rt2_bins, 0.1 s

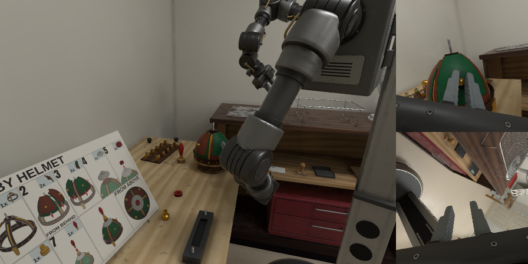R 344 -196 340, -49 -50 -71, -8 -79 61, 29. L 413 118 144, 81 -55 20, -45 -80 -40, 12. Base. Camera -80 914 524, 59 -74 -33, -78 -63 1

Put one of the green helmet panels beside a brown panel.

0 128 128 128 128 128 128 189 128 128 126 128 128 128 255 128 128 128
